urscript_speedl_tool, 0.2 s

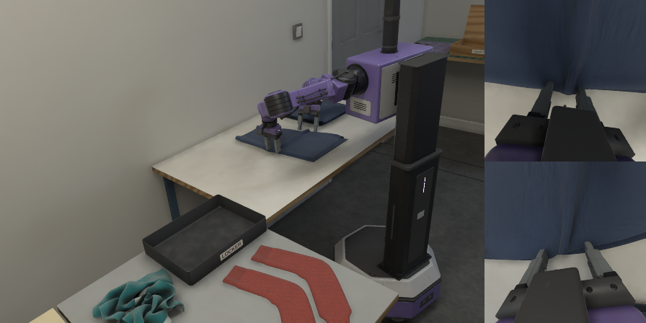R 248 876 1980, -16 94 -29, -88 0 48, 74. L 60 877 1788, 6 100 6, 71 0 -70, 46. Base. Camera 900, -5 46 89, 100 10 0

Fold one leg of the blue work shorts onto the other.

speedl(in_tool([-0.006, -0.001, 0.031, 0.00, 0.00, 0.00]), a=5) # right
rq_move(54) # right
speedl(in_tool([-0.002, -0.001, 0.031, 0.00, 0.00, 0.00]), a=5) # left
rq_move(129) # left
set_base([0.000, 0.000, 0.00])
